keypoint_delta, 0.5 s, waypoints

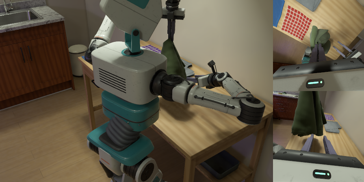R 290 748 1327, -40 41 82, 90 0 44, 43. L 175 564 1444, 0 100 0, 95 0 -30, 4. Base. Camera 1771, -1 53 85, 100 2 0

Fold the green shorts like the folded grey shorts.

R512504517476500479492500501 L500500500496500501504500499 B500500500
